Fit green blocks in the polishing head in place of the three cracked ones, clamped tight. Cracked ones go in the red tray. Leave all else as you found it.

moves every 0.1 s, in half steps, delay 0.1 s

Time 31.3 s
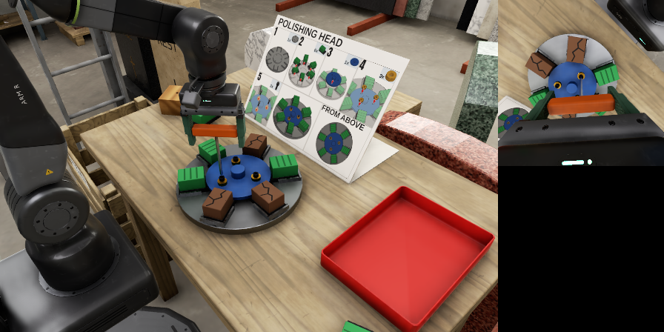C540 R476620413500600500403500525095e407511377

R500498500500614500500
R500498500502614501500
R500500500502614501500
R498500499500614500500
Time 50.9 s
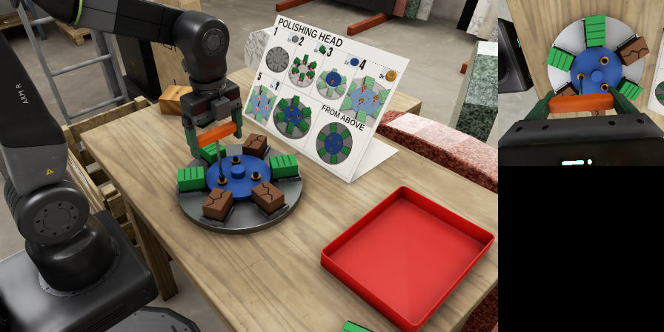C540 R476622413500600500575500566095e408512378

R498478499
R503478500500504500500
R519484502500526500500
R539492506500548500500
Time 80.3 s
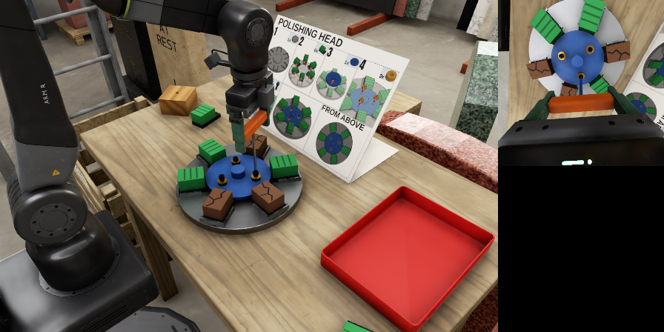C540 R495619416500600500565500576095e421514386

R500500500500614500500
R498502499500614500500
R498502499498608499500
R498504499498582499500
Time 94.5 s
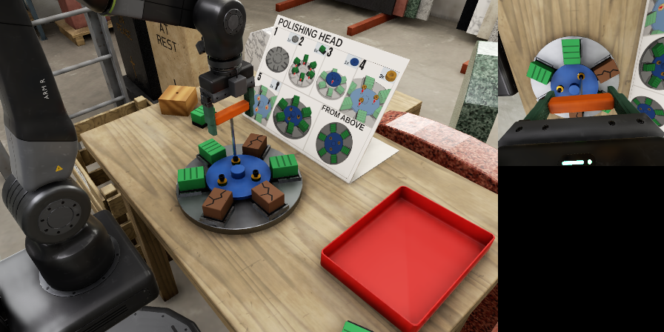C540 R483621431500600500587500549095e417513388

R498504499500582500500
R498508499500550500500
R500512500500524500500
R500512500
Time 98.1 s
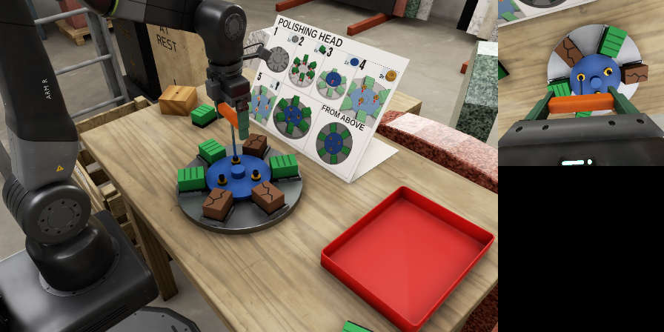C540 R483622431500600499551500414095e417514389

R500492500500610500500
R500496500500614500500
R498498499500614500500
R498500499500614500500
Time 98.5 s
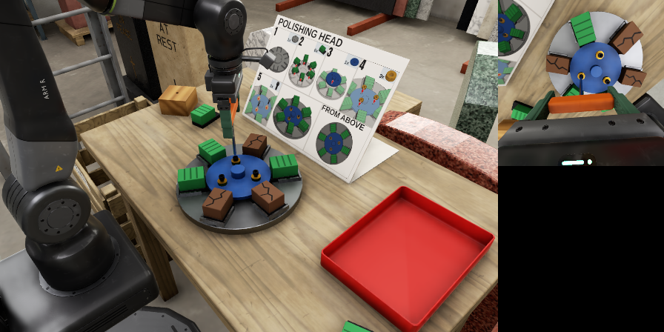C540 R483620431500600500468500405095e417513388

R498500499498614499500
R498498499500614500500
R498498499500614500500
R498498499500614500500
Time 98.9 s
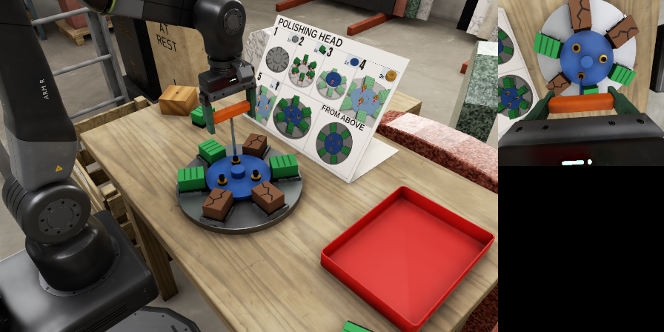C540 R483620431500600500412500453095e416513388

R500500500500614500500
R500500500500614500500
R498498499500614500500
R498498499500614500500
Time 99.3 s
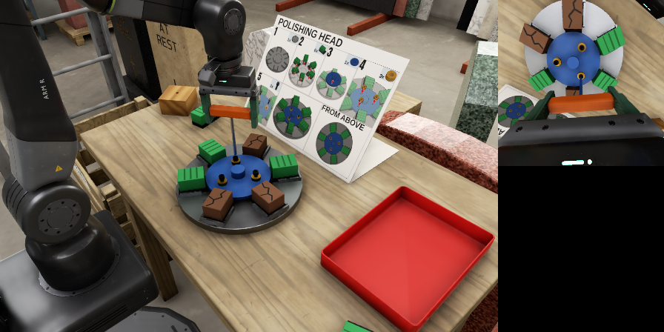C540 R483620431500600500411500546095e416513388

R498498499500614500500
R498500499500614500500
R498500499500614500500
R498498499500614500500
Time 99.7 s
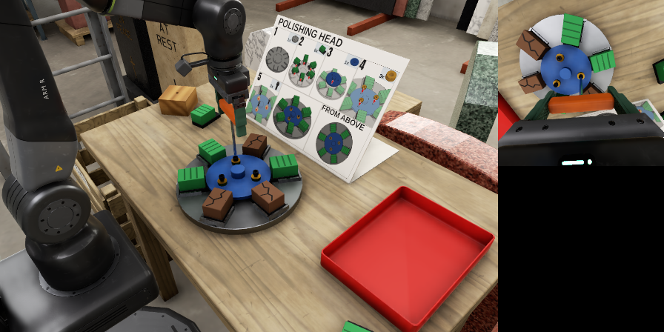C540 R483620431500600500466500594095e416513388

R500498500500614500500
R500498500501614498500
R498500499501614498500
R498500499500614500500
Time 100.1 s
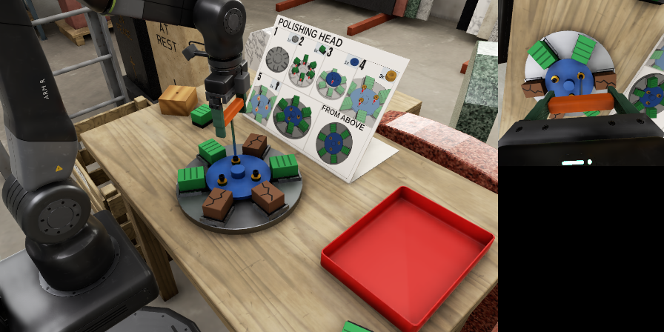C540 R483620431500600500549500587095e417513388

R500500500500614500500
R500502500500608500500
R498506499500582500500
R498508499500552500500
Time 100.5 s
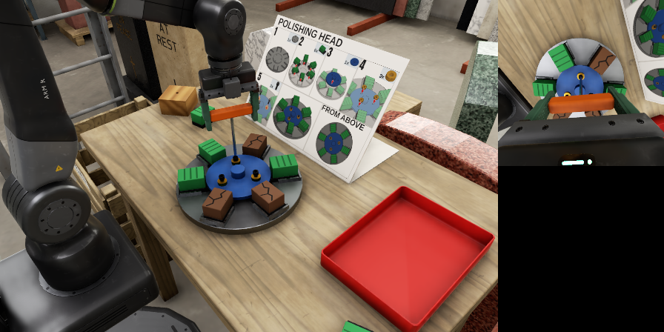C540 R483621431500600500599500513095e417514389

R498510499500524500500
R498512499
R498508499
R498502499500500500500
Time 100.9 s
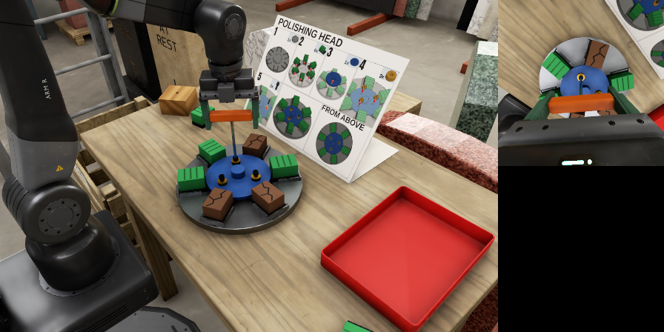C540 R483623431500600500600500497095e418514389

hold
hold
R500502500500452500500
R500502500500402500500
R500502500500384500500
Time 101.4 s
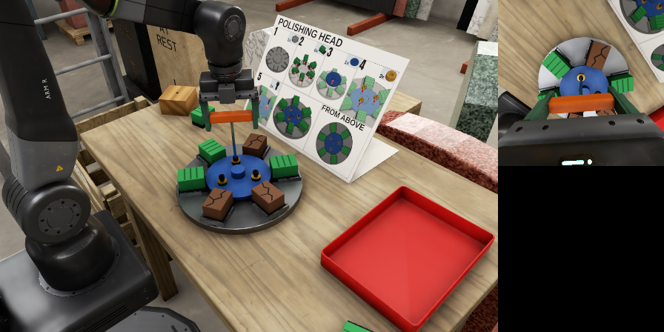C540 R483623431500600500599500511095e418514389

R498502499500382500500
R500502500500382500500
R500502500500382500500
R500502500500380500500
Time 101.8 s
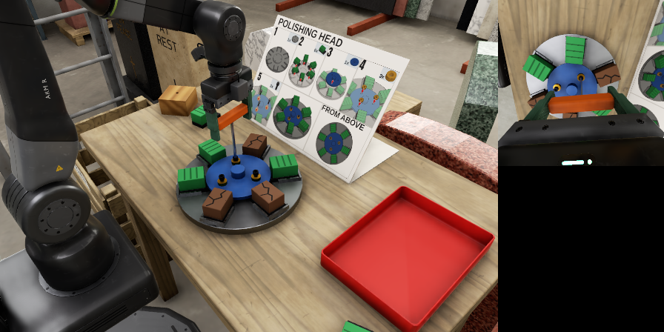C540 R483623431500600500546500589095e418514389

R500502500500380500500
R500502500500382500500
R500502500500382500500
R500502500500380500500
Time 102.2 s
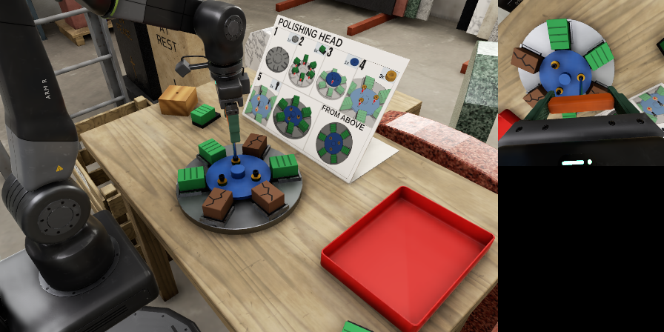C540 R483623431500600500471500596095e418514389

R500502500500380500500
R500502500502382501500
R500502500502382501500
R500502500500382500500
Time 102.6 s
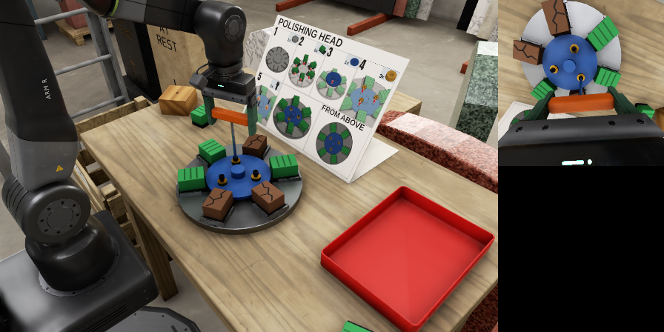C540 R483623431500600500408500538095e418514389

R499502502501380498500
R499502502501380498500
R499502502502382501500
R500502500502382501500
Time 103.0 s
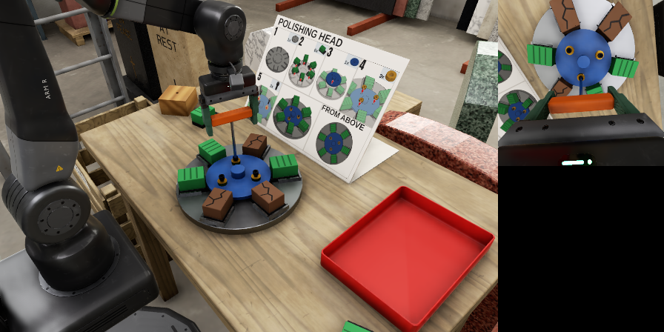C540 R483623431500600500412500452095e418514389

R499502502502382501500
R497502500500380500500
R497502500500380500500
R498502499502382501500
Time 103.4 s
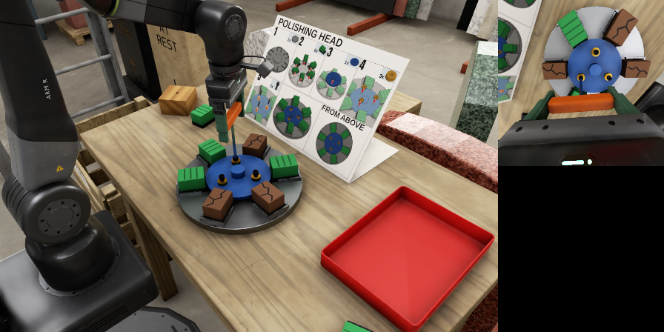C540 R483623431500600499492499400095e418514389

R498500499502390501500
R497492500500430500500
R497486500500482500500
R500482500502544501500
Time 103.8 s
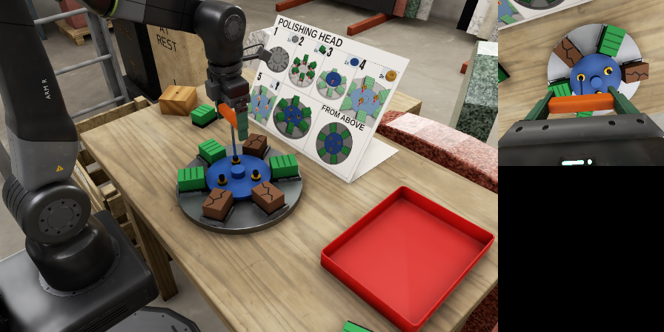C540 R483623431500600500552499414095e417514389

R500486500502590501500
R498492499500610500500
R498496499500614500500
R498498499500614500500
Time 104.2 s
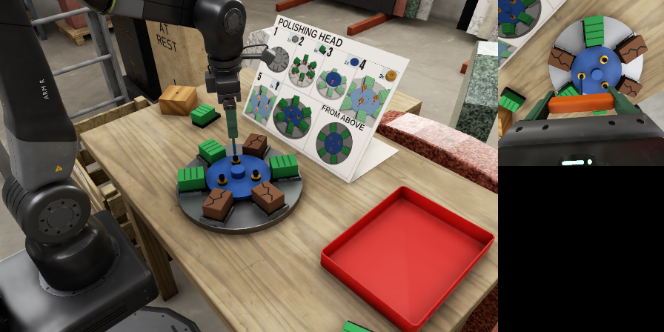C540 R483620431500600500500500400095e416513388

R500500500499614502500
R498500499499614502500
R500500497500614500500
R500498497498614499500
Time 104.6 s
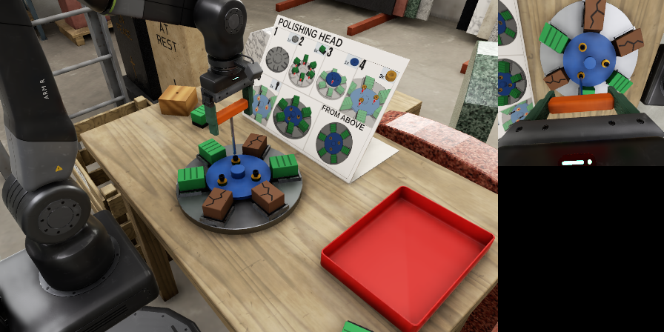C540 R483620431499600500417500444095e417513388

R500498500500614500500
R499500502500614500500
R498500499500614500500
R498498499500614500500
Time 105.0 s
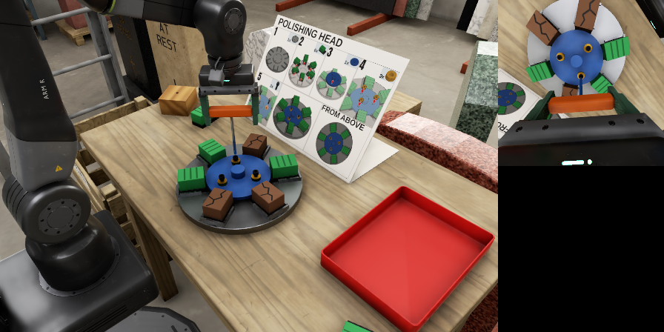C540 R483620431500600500401500515095e417513388

R498498499500614500500
R498498499500614500500
R498500499500614500500
R498498499500614500500
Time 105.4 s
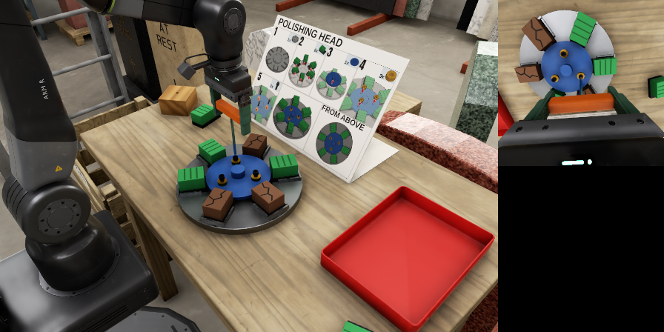C540 R483620431500600500447500585095e416513388

R500498500500614500500
R500498500500614500500
R498500499500614500500
R498500499500614500500
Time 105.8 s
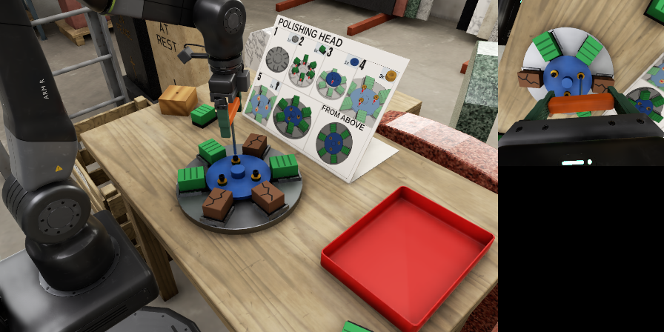C540 R483620431500600500540500592095e416513388

R498500499500614500500
R500500500500614500500
R500502500500608500500
R498504499500582500500
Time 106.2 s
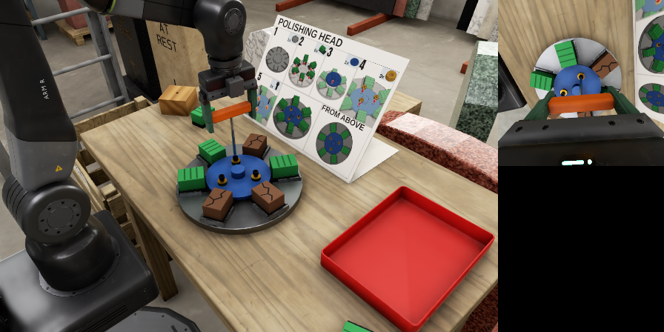C540 R483620431500600500592500540095e417513388

R498508499498550499500
R498512499498524499500
R498514499
R498508499
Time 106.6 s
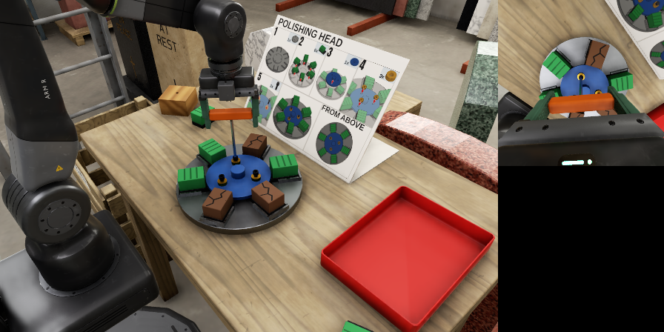C540 R483622431500600499600500497095e417514389

R498502499500500500500
hold
hold
R500502500500452500500
R500502500500402500500
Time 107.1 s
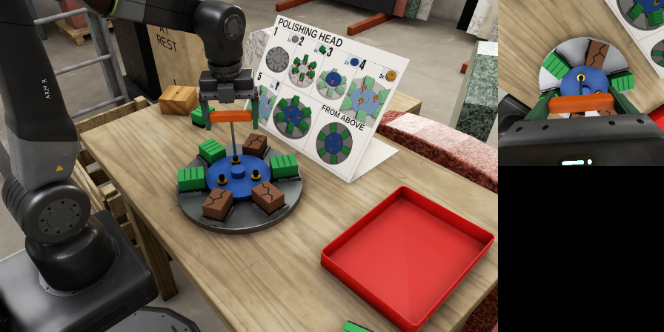C540 R483623431500600500600500501095e418514389

R500502500500382500500
R500502500500382500500
R500502500500382500500
R500502500500380500500
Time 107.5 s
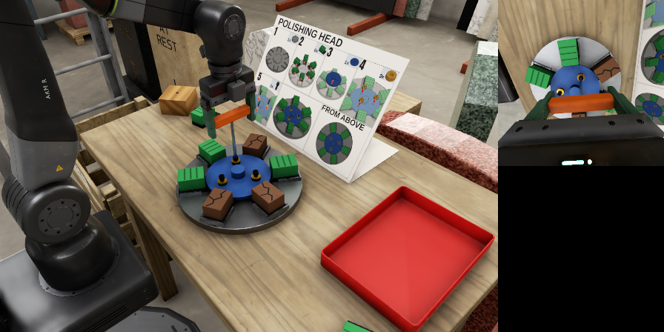C540 R483623431500600500573500569095e418514389

R500502500500380500500
R500502500500382500500
R500502500500382500500
R500502500502380501500
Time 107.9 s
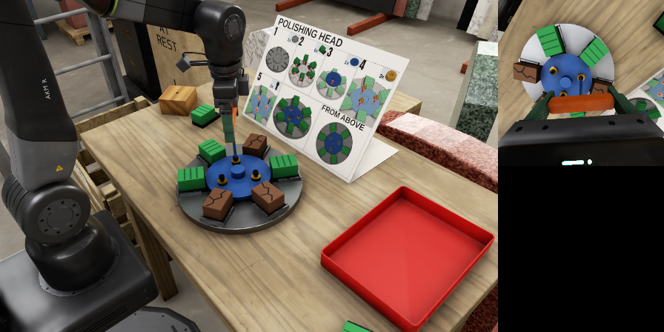C540 R483623431500600500493500600095e418514389

R500502500502380501500
R500502500500380500500
R500502500501380498500
R500502500502382501500
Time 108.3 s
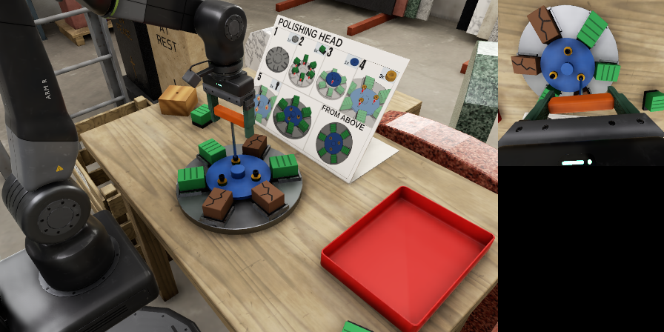C540 R483623431500600500418500557095e418514389

R500502500500382500500
R499502502500380500500
R500502500502380501500
R500502500502382501500
